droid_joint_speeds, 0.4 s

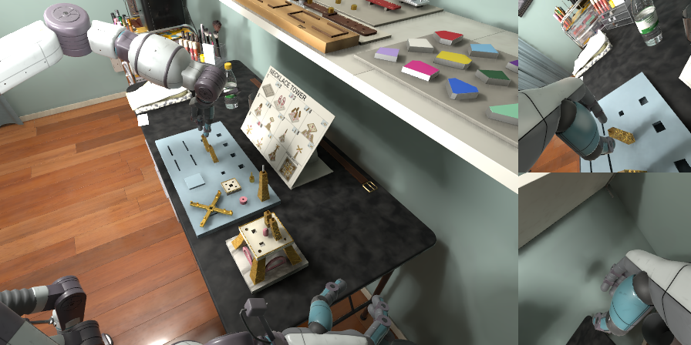R joints 39 21 46 121 33 -66 66, 648 -641 997, 90 31 -30, 32 -95 0, 45, tips 21 26 153, 30 91 154, 6 91 154. L joints 132 25 -115 83 86 -102 138, 796 166 851, -16 -4 -99, -8 -100 6, 16, tips 21 -32 153, 23 -84 155, 9 -54 93. Torso joints 361. Base. Camera 372 -719 1540, 44 57 -70, 78 -63 -2

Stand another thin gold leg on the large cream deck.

[0.00, 0.00, 0.00, 0.00, 0.00, 0.00, 0.00, 0.62, 0.000, 0.000, 0.000, 0.000, 0.000, 0.000, 0.000, 0.000, 0.000, -0.09, -0.02, -0.01, -0.04, -0.05, 0.04, 0.01, 0.87, 0.000, 0.000, 0.000, 0.000, 0.004, 0.000, 0.000, 0.000, 0.000, 0.000, 0.000, 0.000, 0.000]
